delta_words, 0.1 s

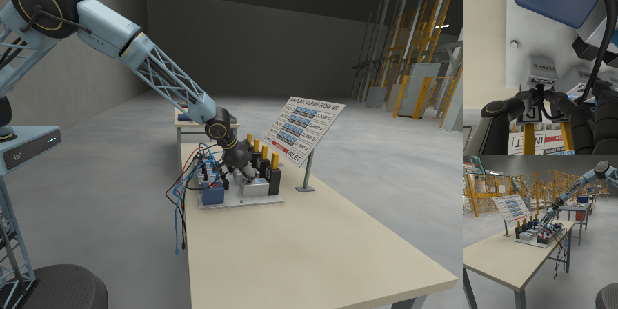R 86 354 782, 45 81 38, -51 -11 85, 5, tips 0 -15 174, 30 96 176, 0 14 178, -30 95 176. Base. Camera 1309, 2 32 95, 100 -5 0

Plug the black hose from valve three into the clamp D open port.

R away 1 tipaway 0 close 5t500528484i500500500m500452468r500500500 B500500500
